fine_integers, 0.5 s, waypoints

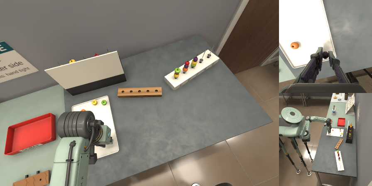R 535 269 915, 0 0 -100, -33 -94 -1, 18. Base. Camera 382 125 1486, 48 -8 -88, -34 -94 -10
53530,26947,91518,-30909,5316,-34,1775,0,0,0

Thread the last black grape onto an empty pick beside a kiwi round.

57974,15437,94764,-30331,8160,-39,1487,-9,12,0
